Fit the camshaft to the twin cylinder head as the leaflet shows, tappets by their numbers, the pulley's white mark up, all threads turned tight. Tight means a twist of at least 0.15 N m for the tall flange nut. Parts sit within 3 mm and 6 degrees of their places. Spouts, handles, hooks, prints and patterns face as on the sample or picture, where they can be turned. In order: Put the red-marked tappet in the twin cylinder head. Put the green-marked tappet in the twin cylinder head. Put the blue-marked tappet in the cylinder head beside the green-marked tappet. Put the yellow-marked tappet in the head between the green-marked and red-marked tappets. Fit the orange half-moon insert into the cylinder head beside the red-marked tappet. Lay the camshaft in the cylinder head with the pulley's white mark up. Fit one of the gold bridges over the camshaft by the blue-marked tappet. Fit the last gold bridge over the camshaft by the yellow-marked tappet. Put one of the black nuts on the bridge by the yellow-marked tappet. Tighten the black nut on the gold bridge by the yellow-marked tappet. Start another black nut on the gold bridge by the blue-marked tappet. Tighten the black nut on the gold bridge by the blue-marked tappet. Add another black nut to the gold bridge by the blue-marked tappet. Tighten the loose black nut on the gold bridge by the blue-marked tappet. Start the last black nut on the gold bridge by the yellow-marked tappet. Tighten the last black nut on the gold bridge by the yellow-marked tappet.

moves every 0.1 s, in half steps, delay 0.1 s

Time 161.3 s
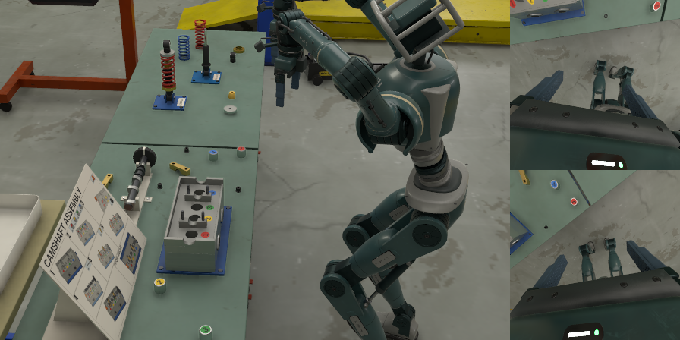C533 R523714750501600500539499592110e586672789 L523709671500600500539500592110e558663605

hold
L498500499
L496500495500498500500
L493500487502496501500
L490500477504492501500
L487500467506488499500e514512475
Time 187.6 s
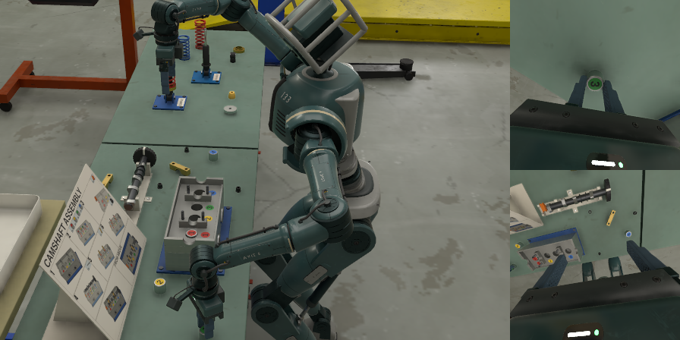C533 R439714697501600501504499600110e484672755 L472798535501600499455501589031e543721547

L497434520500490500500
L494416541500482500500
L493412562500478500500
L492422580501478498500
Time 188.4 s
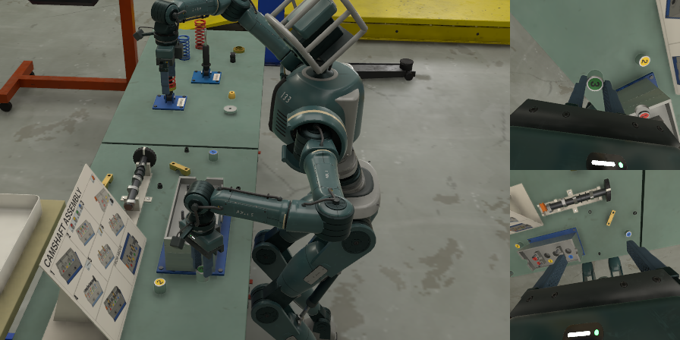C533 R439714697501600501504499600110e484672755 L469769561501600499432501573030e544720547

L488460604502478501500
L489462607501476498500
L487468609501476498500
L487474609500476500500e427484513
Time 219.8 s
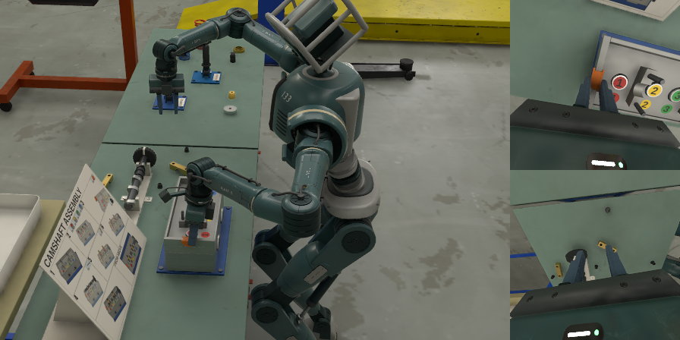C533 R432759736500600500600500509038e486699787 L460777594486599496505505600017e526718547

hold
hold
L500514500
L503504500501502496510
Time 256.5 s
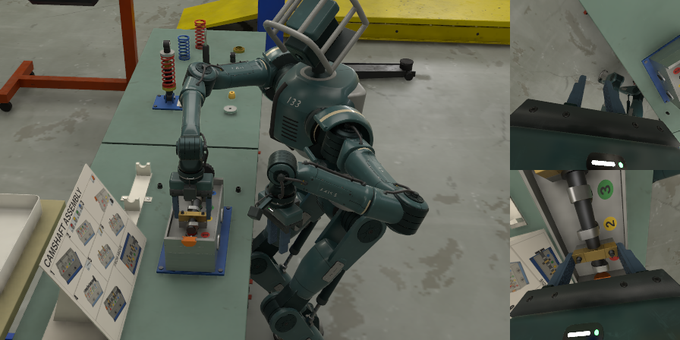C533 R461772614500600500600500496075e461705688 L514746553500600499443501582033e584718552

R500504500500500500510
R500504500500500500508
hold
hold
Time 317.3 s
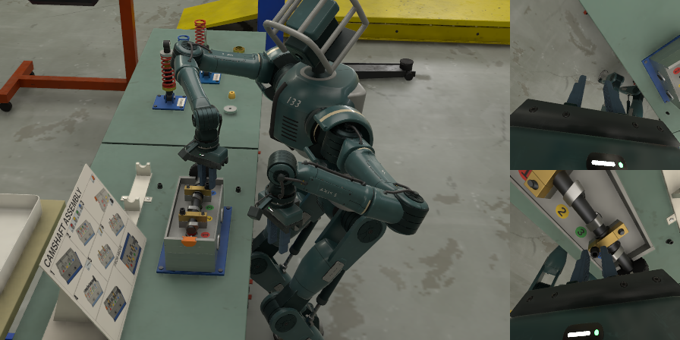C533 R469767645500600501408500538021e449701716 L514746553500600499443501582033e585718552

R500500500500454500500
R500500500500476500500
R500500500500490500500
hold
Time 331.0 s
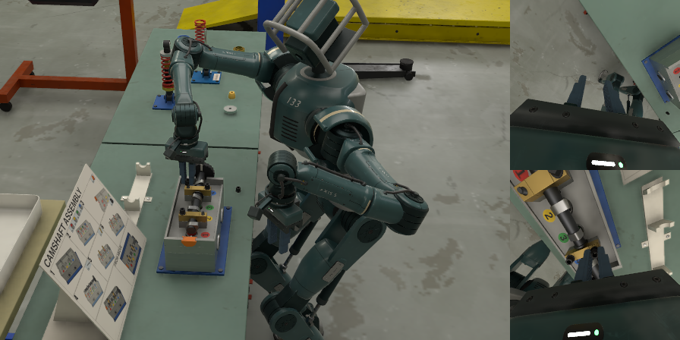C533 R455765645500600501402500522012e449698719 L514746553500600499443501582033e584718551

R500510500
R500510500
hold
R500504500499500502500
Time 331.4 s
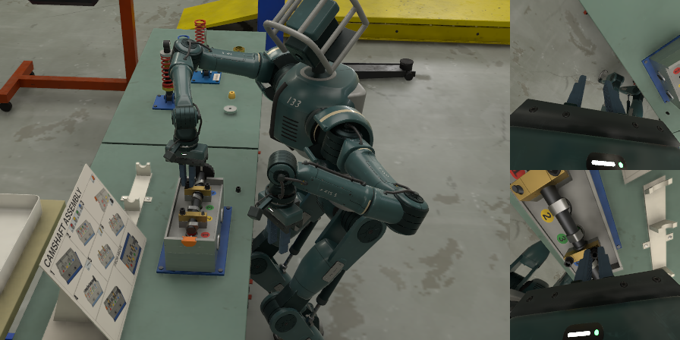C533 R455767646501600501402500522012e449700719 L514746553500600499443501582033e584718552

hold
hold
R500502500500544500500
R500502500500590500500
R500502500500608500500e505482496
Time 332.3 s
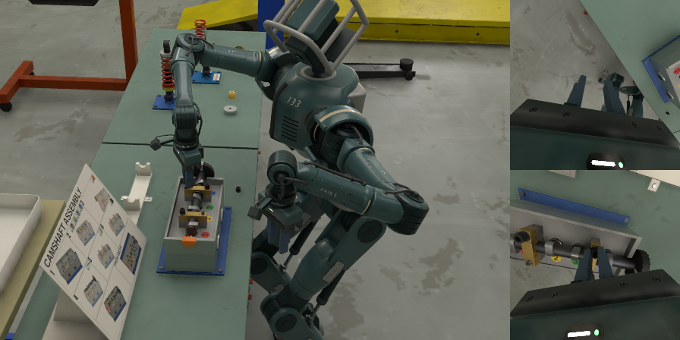C533 R455767646500600500469500595012e450695719 L514746553500600499443501582033e585718552

R500502500500612500500
R500502500500612500500e510476493
R500502500500610500500
R500502500500610500500
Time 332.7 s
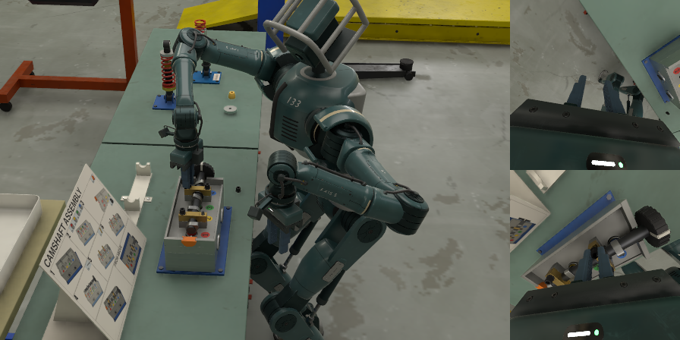C533 R455767645500600500549500587012e452691717 L514746553500600499443501582033e585718552

R500502500500612500500e513474493
R500502500500612500500
R500502500500612500500
R500502500498612499500e517472488
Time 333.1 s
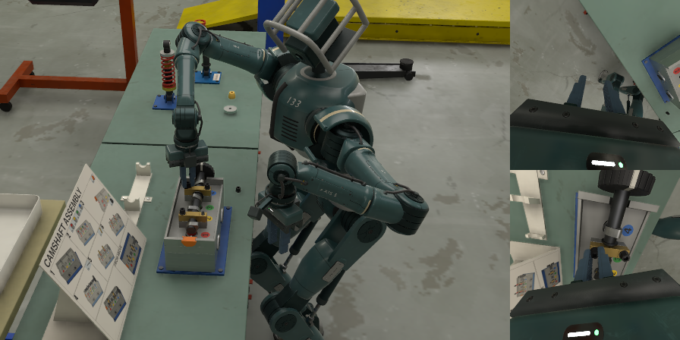C533 R455768645500600501597500523012e455686715 L514746553500600499443501582033e585718552

R500502500498610499500
R500502500500612500500
R501502498500610500500
R503502500498612499500e526470482
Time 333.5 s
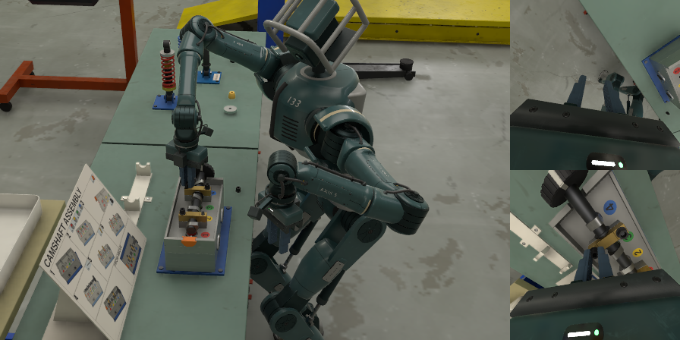C533 R455768646500600501583500444012e459680713 L514746553500600499443501582033e585718552

R503502500498610499500
R503502500500612500500
R503502500498610499500
R503502500498610499500e522482484
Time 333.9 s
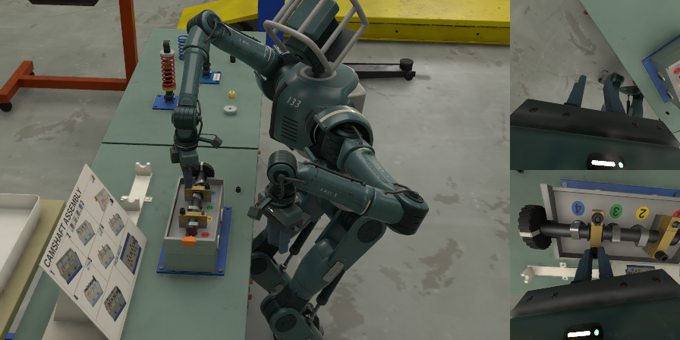C533 R455768646500600501515501401012e464674709 L514746553500600499443501582033e584718552

R502502497498608499500e509492492
R502502497498592499500e501500498
R502502497498572499500
R502502497498546499500
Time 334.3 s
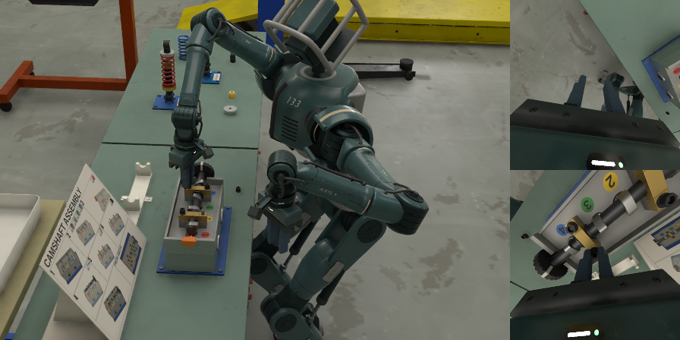C533 R455768646500600501446501416012e467671707 L514746553500600499443501582033e584718552

R502502497498524499510e496502502
R502502497498508499509
hold
R500498500
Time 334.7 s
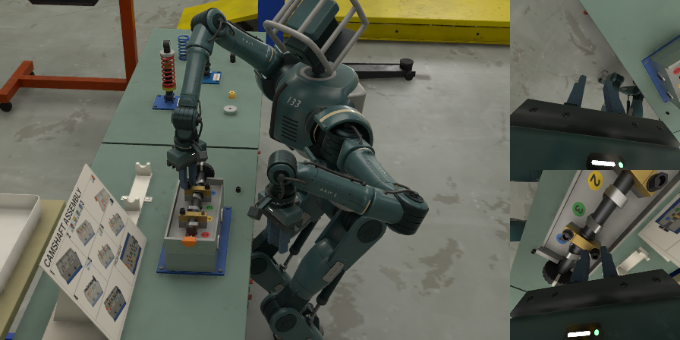C533 R455768645500600501432501426021e468671706 L514746553500600499443501582033e585718552

R500498500500492500500
R500498500500454500500
R500500500500414500500
R500500500500394500500
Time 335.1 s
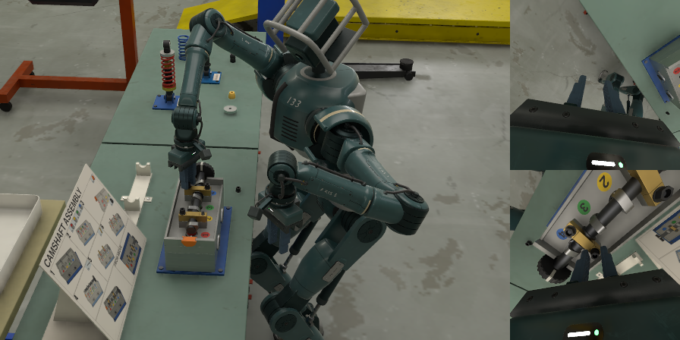C533 R455768645501600501451501413021e466672707 L514746553500600499443501582033e585718552

R499500502499390502500
R500498500499388502500
R500498500500388500500
R500500500502388501500
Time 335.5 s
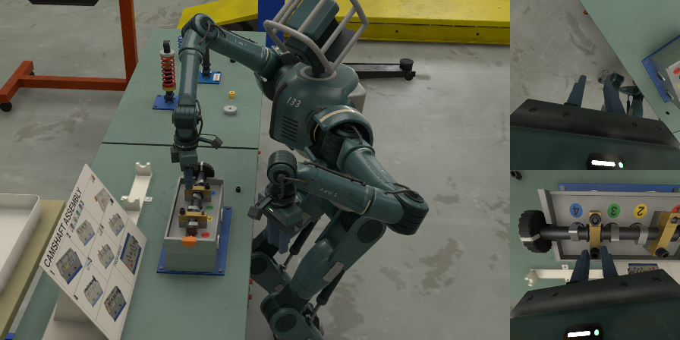C533 R455767646500600500530500404021e460678712 L514746553500600499443501582033e585718552

R499500502500388500500
R500500500500390500500
R500500500500392500500e487522507
R500500500500388500500
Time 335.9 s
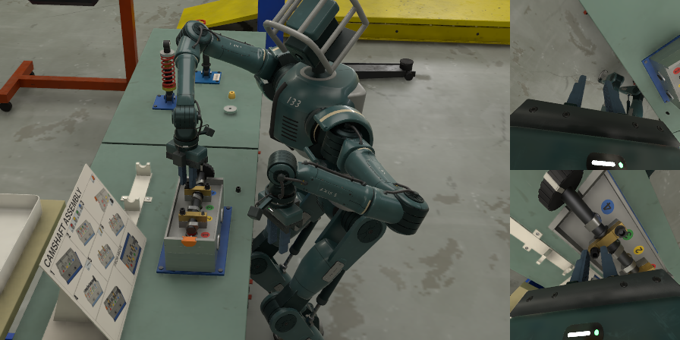C533 R455767646500600500591500457021e455684715 L514746553500600499443501582033e585718552

R500500500500390500500
R499502502500388500500
R500500500499390502500
R500500500499390502500e492518504
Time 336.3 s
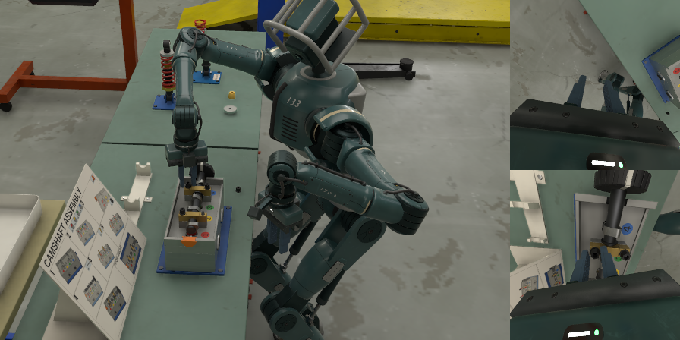C533 R455767646501600500593499537021e452690717 L514746553500600499443501582033e585718552

R500500500500390500500
R500500500500388500500
R500500500500388500500
R500502500502388501500
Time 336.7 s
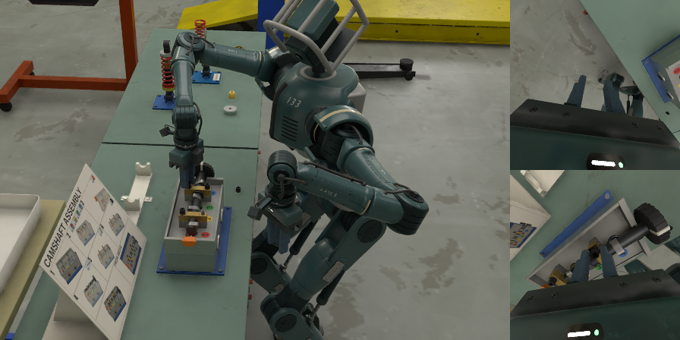C533 R455767646500600500536500593021e450694719 L514746553500600499443501582033e585718552

R500502500502388501500e496516499
R500500500500388500500
R500500500500388500500
R500500500500390500500
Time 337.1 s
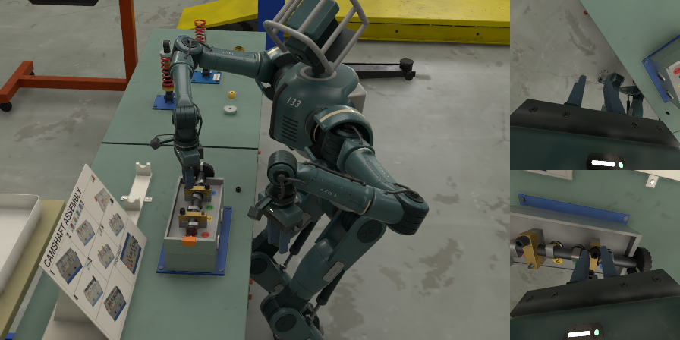C533 R455767646500600500456500590021e449699719 L514746553500600499443501582033e585718552

R500500500500392500500e497510500
R500500500500408500500
R500500500500426500500
R500500500500454500500
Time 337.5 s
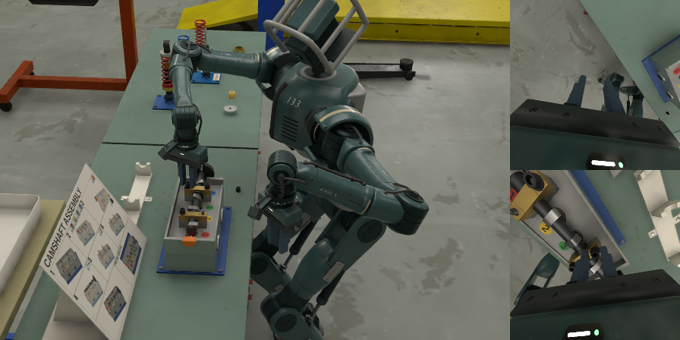C533 R455767645501600500407500538021e448701720 L514746553500600499443501582033e585718552

R500500500500476500500
R500500500500490500500
hold
hold
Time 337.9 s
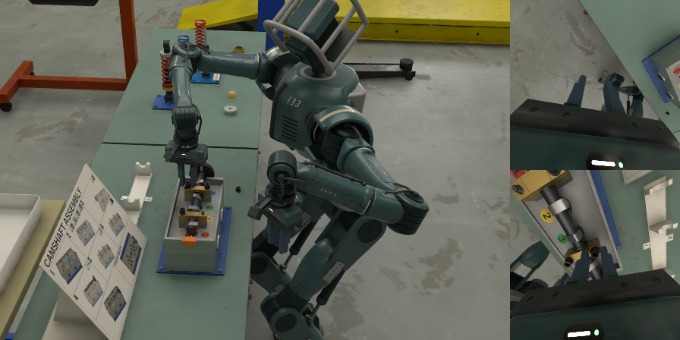C533 R455767646501600500402501521021e448702720 L514746553500600499443501582033e585718552

R500500500500500500479
hold
hold
hold
hold
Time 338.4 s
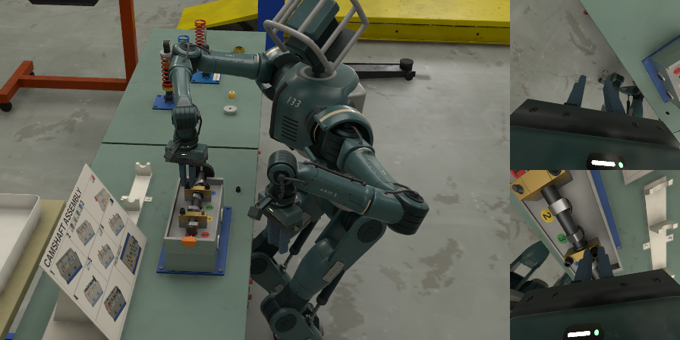C533 R455767645501600500402501521012e448703720 L514746553500600499443501582033e585718552

hold
R500500500500546500500
R500500500500592500500
R500500500500610500500e505480496
R500500500500610500500
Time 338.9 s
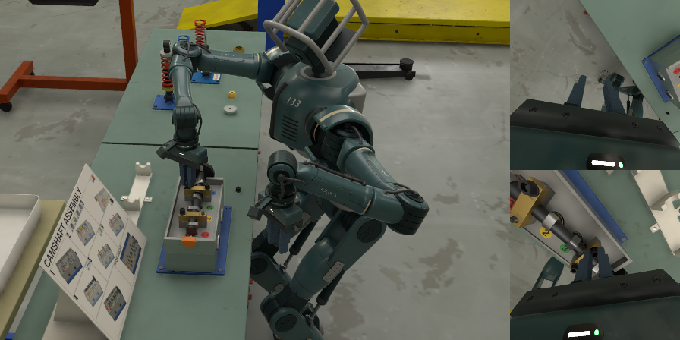C533 R455767645501600500420500560012e448702720 L514746553500600499443501582033e585718552

R500500500500610500500
R500500500500610500500
R500500500500612500500e506480495
R500500500500612500500
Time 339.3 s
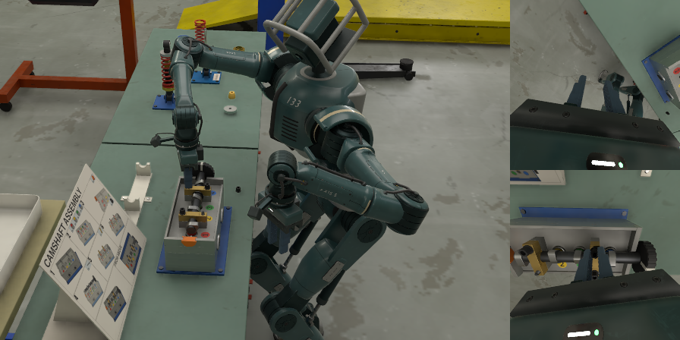C533 R455767645500600500489500599012e449698719 L514746553500600499443501582033e585718552

R500500500500612500500
R500500500500610500500e508480496
R500500500500612500500
R500500500498612499500
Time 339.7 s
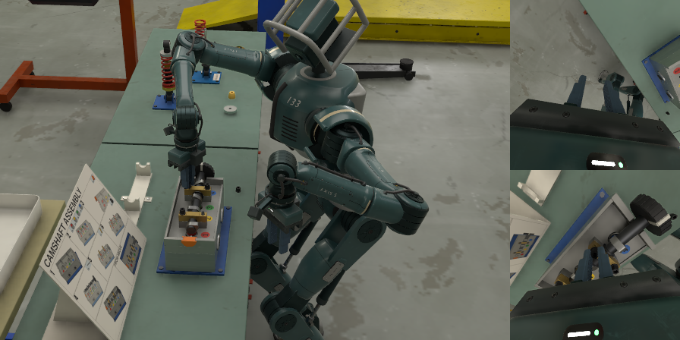C533 R455768645500600500566500575012e451694718 L514746553500600499443501582033e585718552

R500500500498610499500e511474496
R500500500498612499500
R500500500498612499500
R500500500498612499500
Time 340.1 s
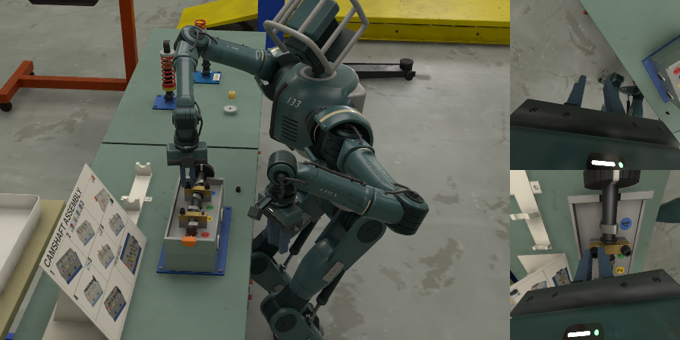C533 R455768645500600501600500502012e453689716 L514746553500600499443501582033e584718551

R500500500498610499500e514472491
R500500500498612499500
R500500500498612499500
R503500500498610499500
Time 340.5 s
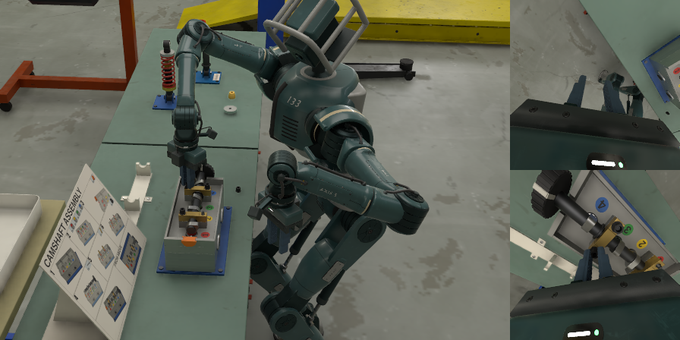C533 R455768646500600501570501428012e456683714 L514746553500600499443501582033e585718552

R503500500498610499500
R503500500498610499500e525468484
R503500500498610499500
R501500498498608499500
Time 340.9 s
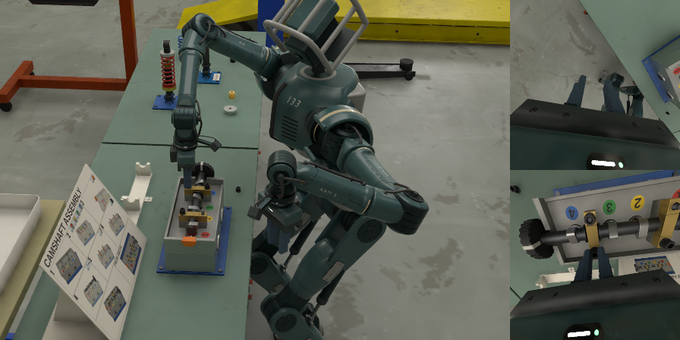C533 R455768646500600501495501400012e460677711 L514746553500600499443501582033e585718552

R501498498500594500500
R502498497499574502500
R502498497499546502500
R502498497499524502510
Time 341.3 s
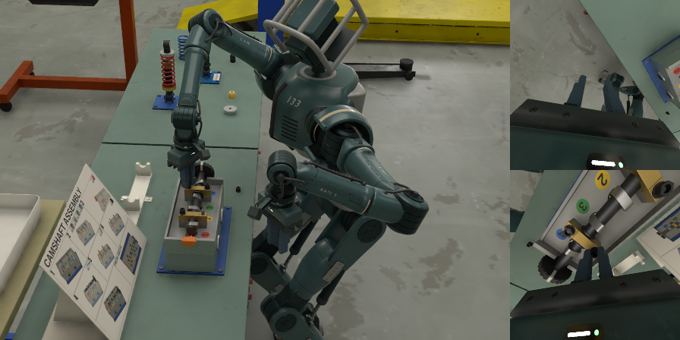C533 R455768646500600501437501422012e466672708 L514746553500600499443501582033e585718552

R502498497500508500509
hold
R500500500
R499500502499492502500
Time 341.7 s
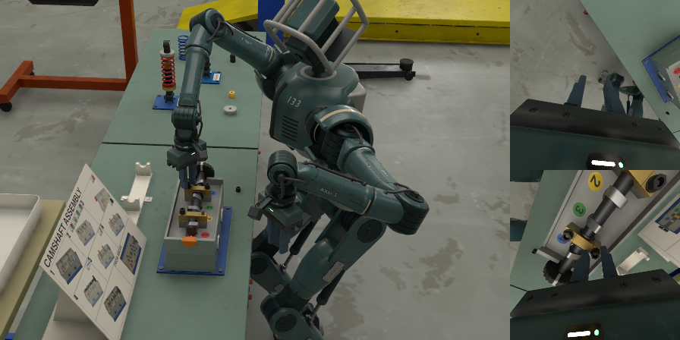C533 R455768645501600501432501426021e466672707 L514746553500600499443501582033e585718552

R499500502499454502500
R500500500500414500500
R500502500500394500500
R499502502500390500500
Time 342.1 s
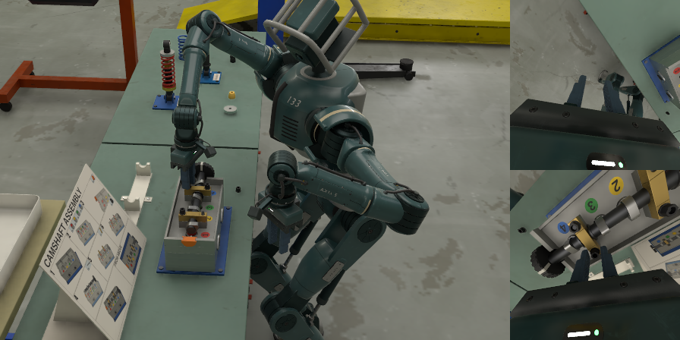C533 R455768646500600501469501405021e464674709 L514746553500600499443501582033e585718552

R499500502500388500500
R500500500500390500500
R500500500500390500500
R500500500499388502500
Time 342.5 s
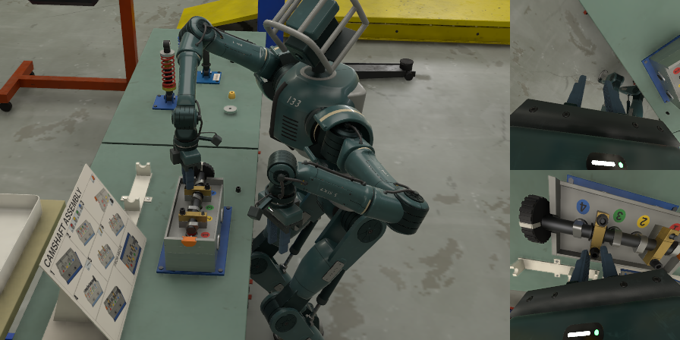C533 R455768645501600500549500413021e458680713 L514746553500600499443501582033e585718552

R500500500499390502500e487522510
R500500500502390501500
R500502500502390501500
R500500500500390500500
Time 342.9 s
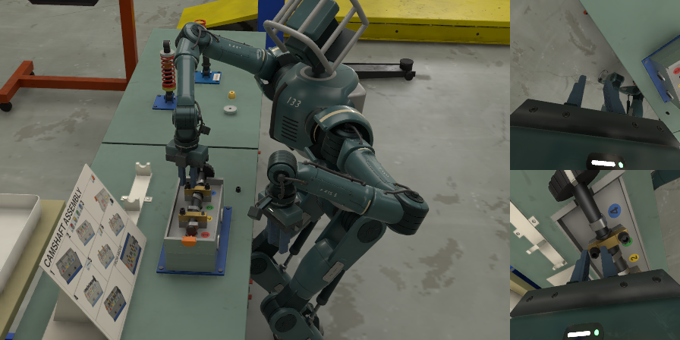C533 R455768645500600501597500476021e454686716 L514746553500600499443501582033e585718552

R499500502500388500500
R499500502500388500500e490520507
R500502500500388500500
R500502500500390500500
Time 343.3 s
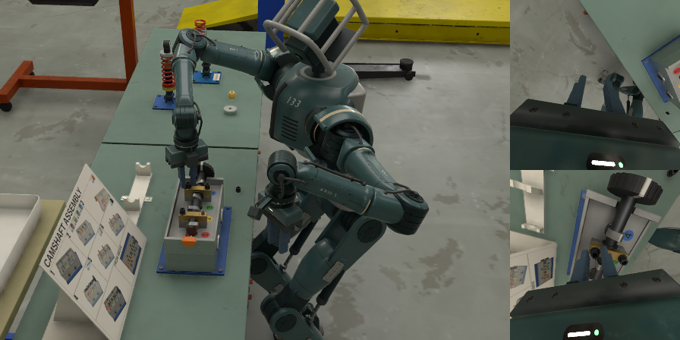C533 R455768646500600500584500555021e452691718 L514746553500600499443501582033e585718552

R500500500500388500500
R500500500500388500500
R500500500500388500500e496514502
R500500500500390500500
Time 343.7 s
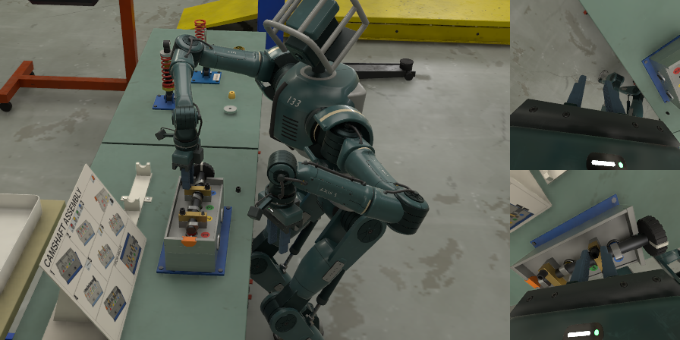C533 R455768646501600500516500599021e450697719 L514746553500600499443501582033e585718552

R500500500500390500500
R500502500500388500500
R500500500499388502500
R500500500500392503500e497510500
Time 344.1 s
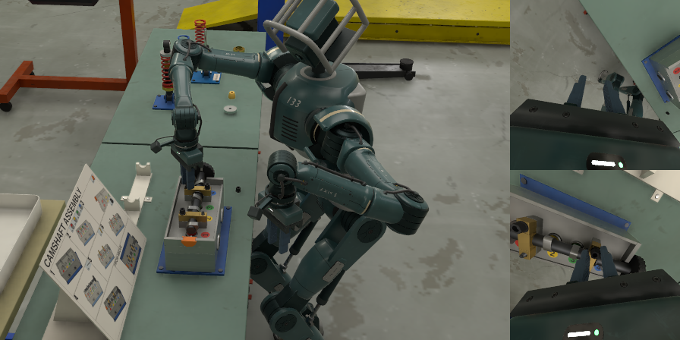C533 R455768645501600500439500579021e449700719 L514746553500600499443501582033e585718552

R500500500502408501500
R500500500500426500500
R500500500500454500500
R500500500500476500500
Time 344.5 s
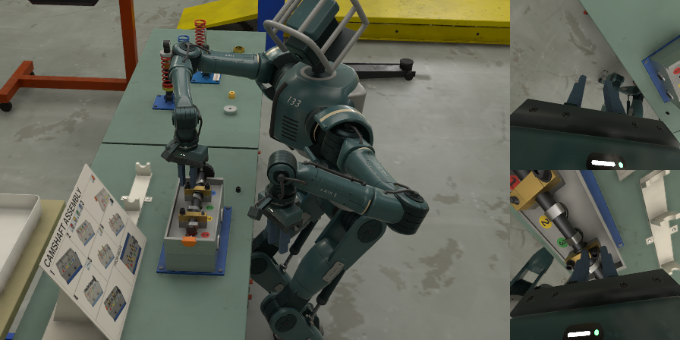C533 R455768646500600500404500528021e448703720 L514746553500600499443501582033e585718552

R501500498500490500500
R500500500
hold
R500500500500500500479
R500500500
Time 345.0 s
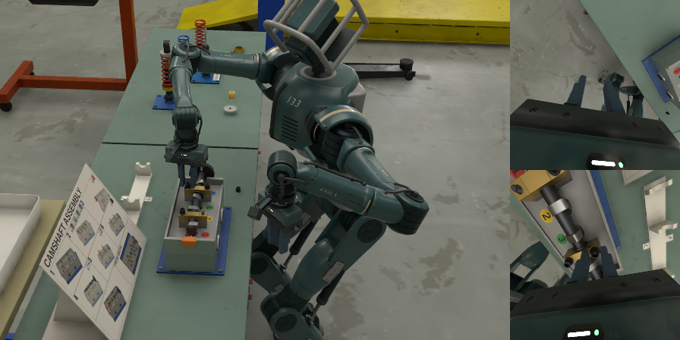C533 R455768646500600500402500521021e448703720 L514746553500600499443501582033e585718552

hold
hold
hold
hold
R500500500500546500500
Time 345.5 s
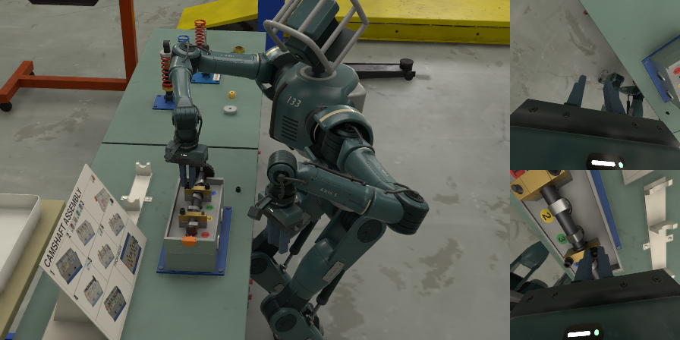C533 R455768645500600500402500521012e448703720 L514746553500600499443501582033e585718552

R500500500500592500500e504484498
R500500500500612500500
R500500500500614500500
R500500500500612500500
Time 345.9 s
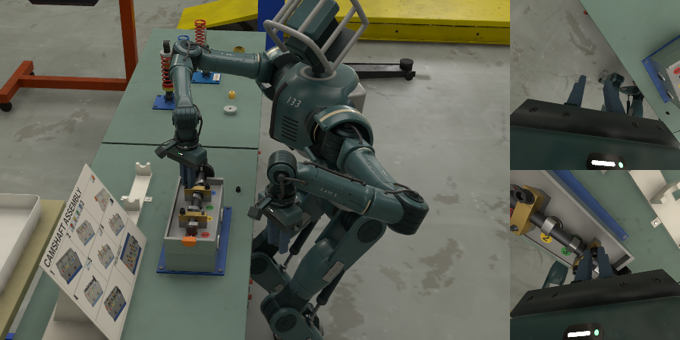C533 R455768645500600500427500568012e449701719 L514746553500600499443501582033e585718552

R500500500500610500500e506480499
R500500500498614499500
R500500500498612499500
R500500500498610499500e507480498
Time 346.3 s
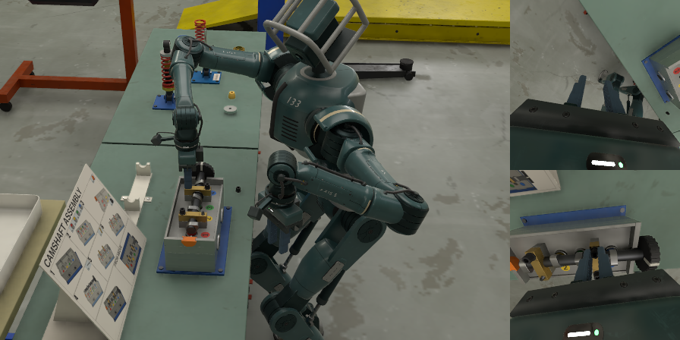C533 R455768645500600501501499600012e450697719 L514746553500600499443501582033e585718552

R500500500498612499500
R500500500498614499500
R500500500498612499500
R500500500498612499500e511474496
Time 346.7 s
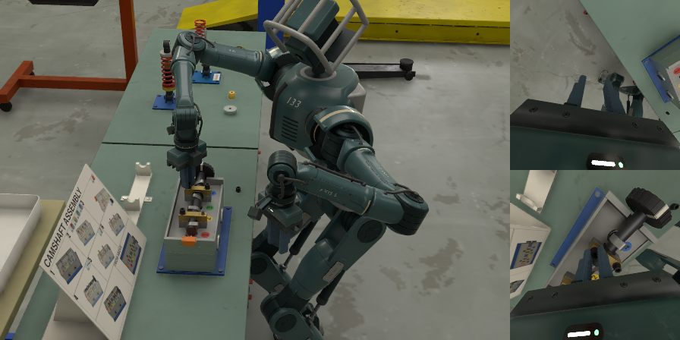C533 R455768645500600501574499567012e451693718 L514746553500600499443501582033e584718551

R500500500498612499500
R500500500498614499500
R500500500498614499500
R500500500497612500500
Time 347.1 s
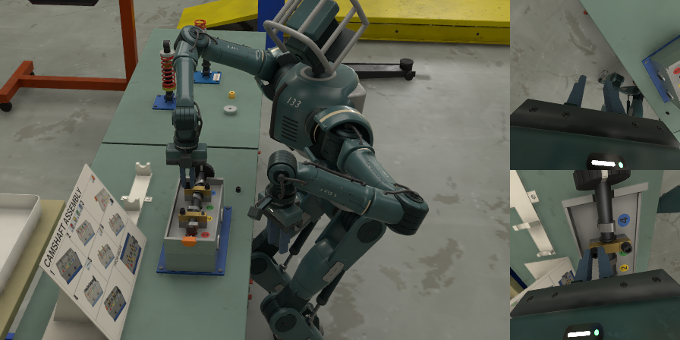C533 R455768645500600501600500491012e453688716 L514746553500600499443501582033e584718551

R500500500497612500500e517470491
R500500500498612499500
R501500498500612500500
R501500498500612500500
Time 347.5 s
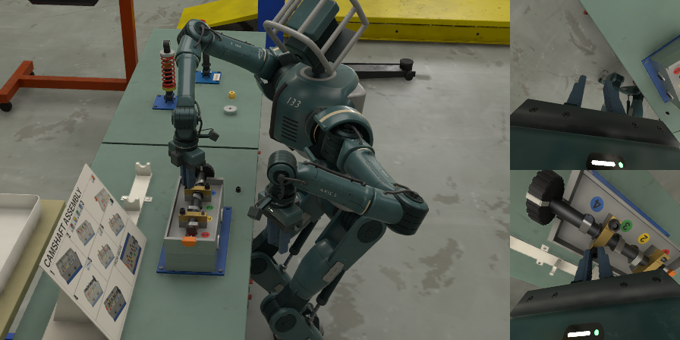C533 R455768646500600501560500420012e457683714 L514746553500600499443501582033e584718551

R501500498498610499500
R501498498498612499500
R501498498498614499500e529466479
R501498498500612500500
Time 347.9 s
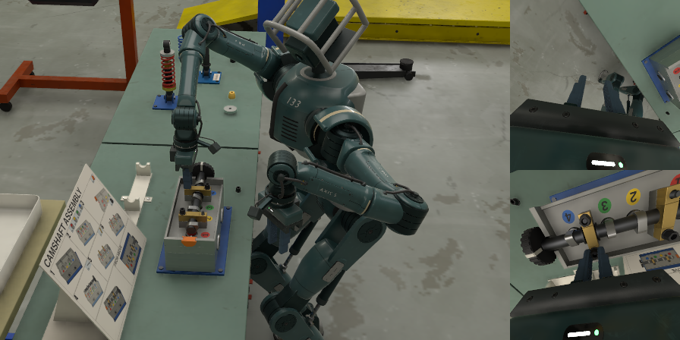C533 R455768646500600501482501402012e461677711 L514746553500600499443501582033e584718551

R502498497500608500500
R502498497500592500500
R502498497498574499500
R500500500500494500500
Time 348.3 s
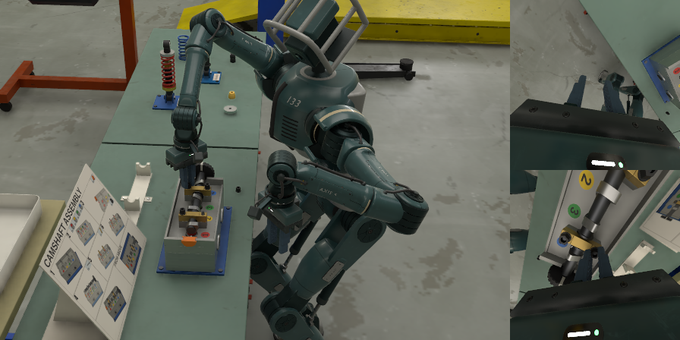C533 R455768646500600501419501441012e467671706 L514746553500600499443501582033e585718552

hold
hold
hold
hold
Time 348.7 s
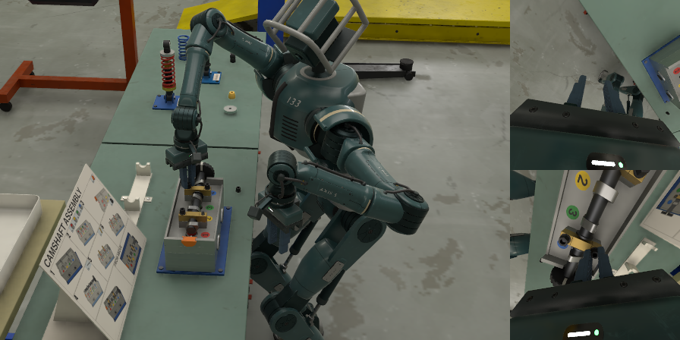C533 R455768646500600501420501440012e467671706 L514746553500600499443501582033e585718552

R500500500500502500500
R500500500500508500500
R500500500500512500500
R500500500500514500500
R500500500500512500500
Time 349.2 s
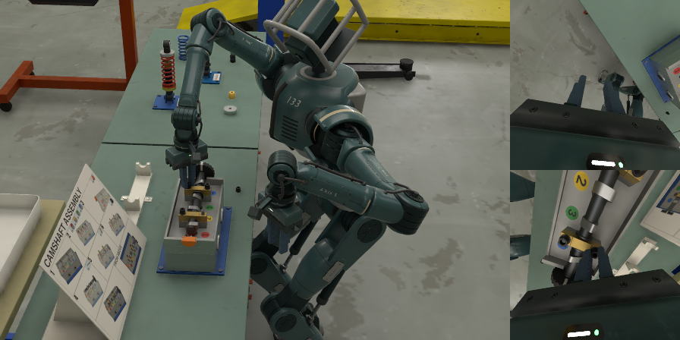C533 R455768646500600501418501443012e467671706 L514746553500600499443501582033e585718552

hold
hold
R500500500500504500510
hold
